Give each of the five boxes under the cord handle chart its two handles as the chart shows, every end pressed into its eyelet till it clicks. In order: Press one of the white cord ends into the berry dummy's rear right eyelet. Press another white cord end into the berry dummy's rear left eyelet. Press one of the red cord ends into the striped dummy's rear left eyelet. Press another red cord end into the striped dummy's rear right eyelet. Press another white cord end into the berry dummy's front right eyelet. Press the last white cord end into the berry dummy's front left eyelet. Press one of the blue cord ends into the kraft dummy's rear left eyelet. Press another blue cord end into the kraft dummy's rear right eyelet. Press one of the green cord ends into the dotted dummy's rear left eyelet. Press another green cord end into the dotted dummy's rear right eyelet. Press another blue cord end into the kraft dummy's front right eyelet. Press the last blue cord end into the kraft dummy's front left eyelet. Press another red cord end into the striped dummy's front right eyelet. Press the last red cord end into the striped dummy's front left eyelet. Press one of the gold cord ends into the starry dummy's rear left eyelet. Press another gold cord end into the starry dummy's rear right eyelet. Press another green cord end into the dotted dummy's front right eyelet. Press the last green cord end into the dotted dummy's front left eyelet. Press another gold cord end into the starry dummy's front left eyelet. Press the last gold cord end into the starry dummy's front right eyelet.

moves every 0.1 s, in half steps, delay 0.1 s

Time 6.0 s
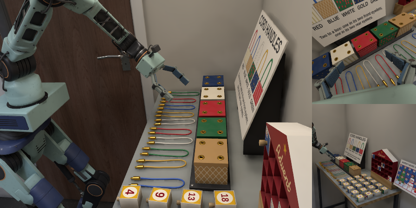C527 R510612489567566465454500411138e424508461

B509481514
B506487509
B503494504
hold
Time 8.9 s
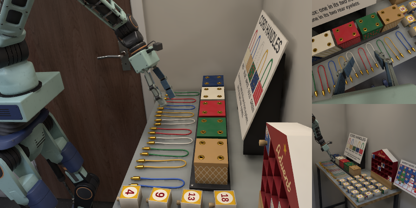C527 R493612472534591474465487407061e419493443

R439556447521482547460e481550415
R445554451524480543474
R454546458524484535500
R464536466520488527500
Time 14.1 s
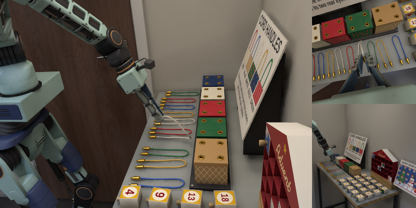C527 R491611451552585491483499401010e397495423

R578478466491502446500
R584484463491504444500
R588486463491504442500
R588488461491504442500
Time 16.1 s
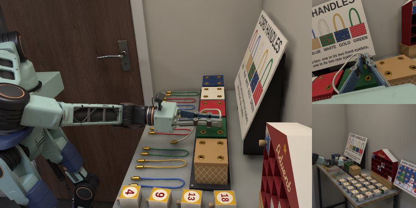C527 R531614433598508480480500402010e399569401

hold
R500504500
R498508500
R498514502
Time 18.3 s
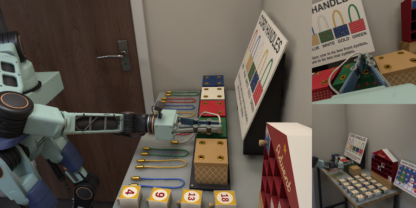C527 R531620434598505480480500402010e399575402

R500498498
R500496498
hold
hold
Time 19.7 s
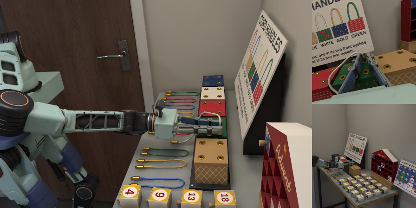C527 R529620434597508479479500402021e399574402

R458488508505504522500
R459486510506510538500
R455486515507512548500
R453488515505512552500
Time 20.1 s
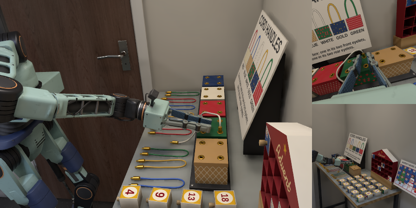C527 R520617436591532475474499404021e399556399

R453490517505512554500
R453492521505510556500
R455498526507508556500
R458502530509506556500
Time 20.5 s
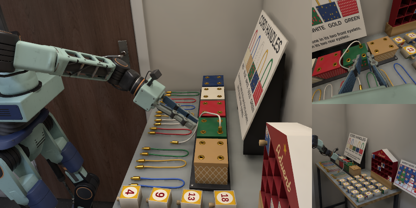C527 R510615439570565470468491406021e405530406

R464506534511502555500
R470510538515500553500e532452540
R474520535519498551500e533488526
R478526533521498551500e537516516
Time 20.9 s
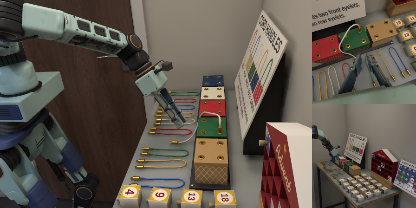C527 R503618447540589478472489405021e411519414

R482532531525498551500e541540510
R483536527525498547500e542554508
R487534519522498539500
R491528515518498533500
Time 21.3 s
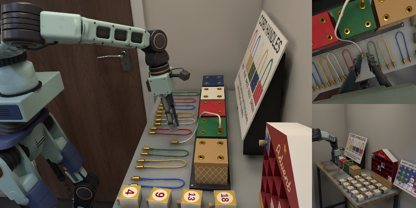C527 R499625452508600495475497403021e420529416

R494520508511500523500
R496516506507500516500
R496510504505500510500
hold
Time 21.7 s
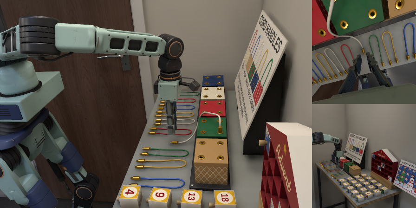C527 R498629454494600502476501403021e425535418

R500502500
hold
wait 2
R506510500
R514522497498500502500
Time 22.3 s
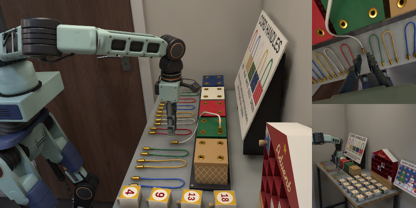C527 R498629454494600502476501403021e426536418

R520534495
R520538497
R514538497
R506534500
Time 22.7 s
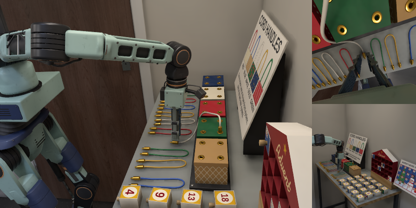C527 R502636453492600502476500403021e430541421

R502524500
R500516500
R500508500500502498500
hold
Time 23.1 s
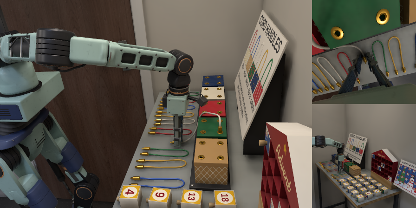C527 R503641453493600501476500403021e430543421

R498504500500500500500
R498504500500500500490
R500504500500500500490
R500504500500500502490
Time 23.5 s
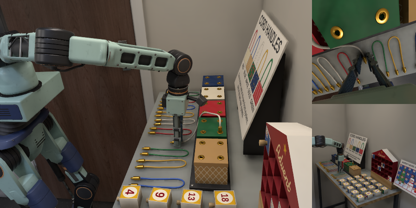C527 R503641453494600501475500403017e430542421

R500502500500500502488
hold
hold
hold
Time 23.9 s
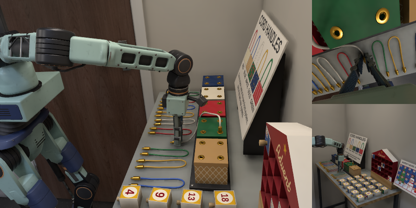C527 R503641453493600501475499403010e431542421

hold
hold
hold
R500484500500498496500
R502464502495498488500e481472487
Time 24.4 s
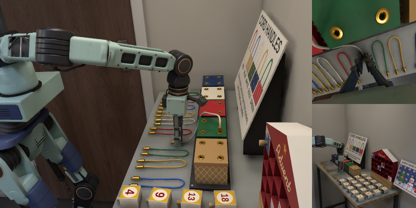C527 R503640453494600501476499403010e430542421

R502440502489498475500e463440480
R500426504482496463500e451416481
R500414506478496455500e445406487
R502412506477498453500e446406497
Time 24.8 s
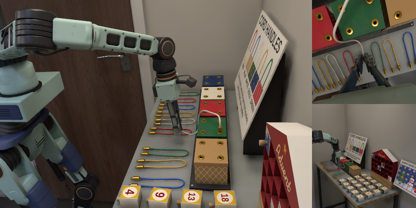C527 R503625454520597488477493403010e420525417

R504414504479498451500e448416503
R510416503481496451500e452432505
R522420503485496449500e458456498
R538430498491496446500e469486488
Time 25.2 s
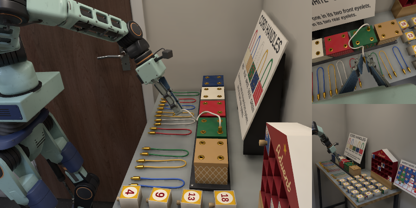C527 R505606455554581476476488404010e410511418

R560446493495494444500e482524473
R575466488497490444500e496566460
R585486485499486444500e501602450
R585500483501484444500e499632446
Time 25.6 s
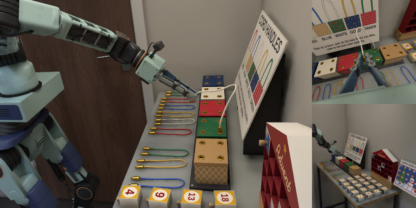C527 R520598453583552479479494402010e408521411

R579522482501482444500e493668446
R565542482501482448500
R541556486499484454500
R514560493498488464500
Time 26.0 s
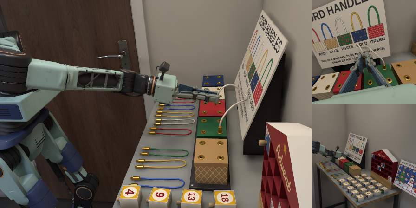C527 R534605450598518492492500400010e405557402

R502552496499494478500
R500544498499498490500
R500528498
R500516498
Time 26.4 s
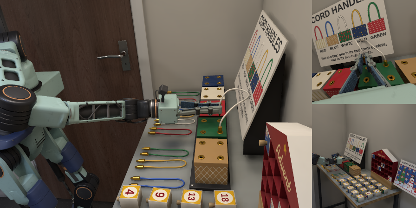C527 R534614450600507495495501400010e402573403

R500506498
hold
hold
hold
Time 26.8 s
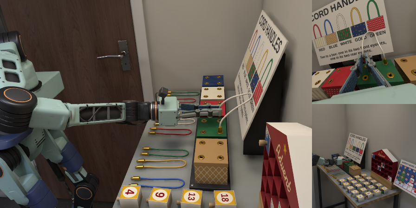C527 R534615450600508495495500400010e402573403

hold
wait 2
R502504500
R502508500
R502512500
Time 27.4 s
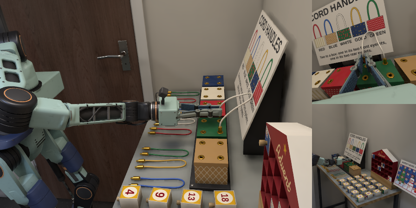C527 R534615450600508495495500400010e402573403

R500516500
R500518500
R500518500
R500518500
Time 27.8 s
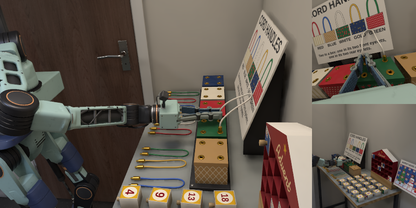C527 R534619450600508495495500400010e402576404

R500516500
R500518498500500500500
R500522498
R500524498
